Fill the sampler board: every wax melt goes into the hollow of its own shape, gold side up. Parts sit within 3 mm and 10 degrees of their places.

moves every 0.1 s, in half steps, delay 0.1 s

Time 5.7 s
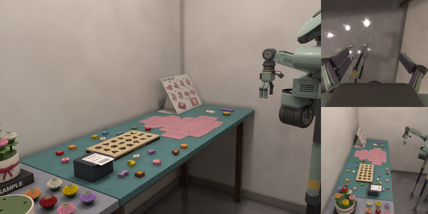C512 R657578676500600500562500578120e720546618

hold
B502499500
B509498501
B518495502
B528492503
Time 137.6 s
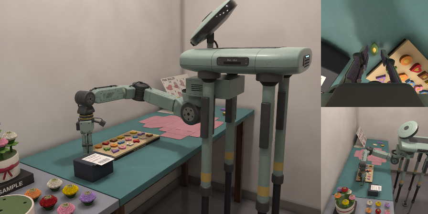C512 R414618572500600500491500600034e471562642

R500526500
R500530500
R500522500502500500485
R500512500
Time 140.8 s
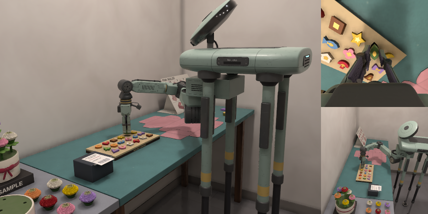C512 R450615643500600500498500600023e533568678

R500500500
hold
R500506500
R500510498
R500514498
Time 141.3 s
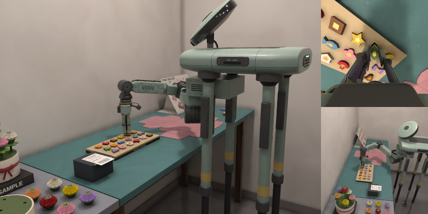C512 R450616643500600500498500600023e533568678

R500512500
R500514500
R500514500
R500510500
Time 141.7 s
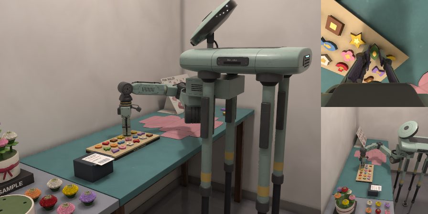C512 R450619643500600500498500600023e533569678

hold
hold
R500504500
R500506500500500498510
R500506500500500498505
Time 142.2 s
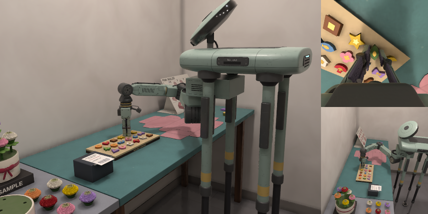C512 R450620643500600500498500600023e533570678

hold
hold
R500498500
R500488500
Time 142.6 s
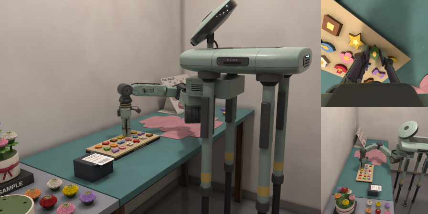C512 R450621643500600500498500600028e533570678

R502474500
R508452496
R518436490500500500540e512462496
R539422475500500500540e530432491
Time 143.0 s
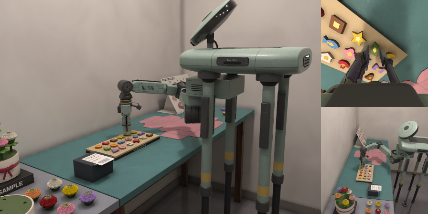C512 R451614643500600500498500600028e533568678

R559420463500500500540e552420487
R573420454500500500540e556432485
R575428454500500500540e550456487
R561444463500500498539e538472491
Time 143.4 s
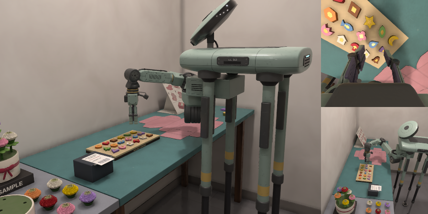C512 R464598635500600500498500600055e542555675

R538464479e522482492
R516482490
R506494496
hold
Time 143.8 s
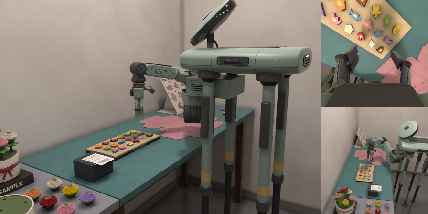C512 R471591631500600501498499600090e547550674

hold
hold
hold
hold
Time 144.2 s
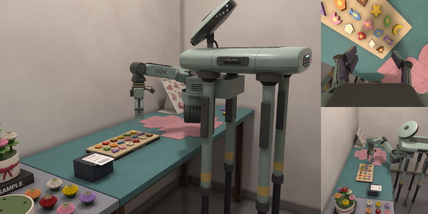C512 R471591631501600500498500600090e547550674

hold
hold
hold
hold
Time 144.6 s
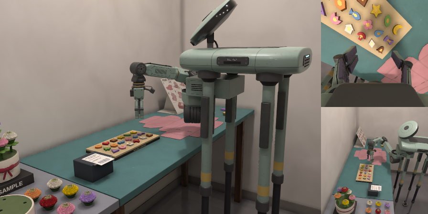C512 R471591631501600500498500600090e547550674

done
